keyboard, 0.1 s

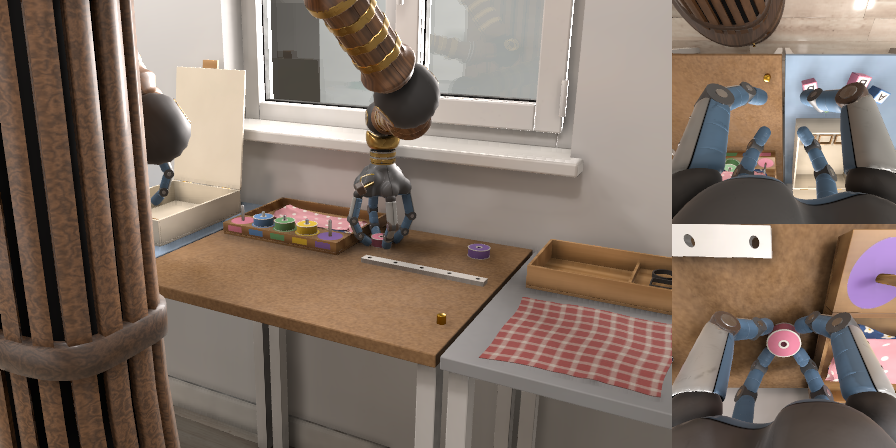R 104 542 1596, 0 100 0, -26 0 96, 49, tips 0 -34 178, 35 0 178, 0 34 179, -35 0 179. L -433 411 1472, 0 100 0, -96 0 -26, 70, tips 0 45 179, 45 0 178, 0 -45 179, -45 0 179. Base. Camera 560, 0 30 95, 100 0 0

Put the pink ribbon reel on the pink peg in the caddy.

R> r1 x15 ring 1 0 -1
